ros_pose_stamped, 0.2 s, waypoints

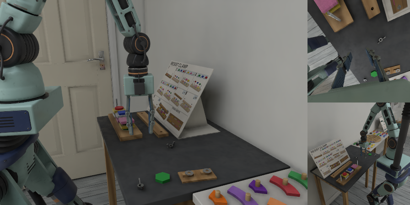R 378 49 90, 0 1 -100, 100 1 0, 54. Base. Camera 355 -714 386, 9 96 -26, 99 -10 -3
pose: {position: {x: 0.3782, y: 0.0490, z: 0.0905}, orientation: {x: -0.704, y: -0.710, z: -0.003, w: 0.002}}
gripper: {position: 0.0536}
base: {forward: 0.0000, left: 0.0000, turn_left: 0.000}

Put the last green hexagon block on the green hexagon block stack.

pose: {position: {x: 0.3927, y: -0.0039, z: 0.0855}, orientation: {x: -0.719, y: -0.695, z: 0.001, w: -0.001}}
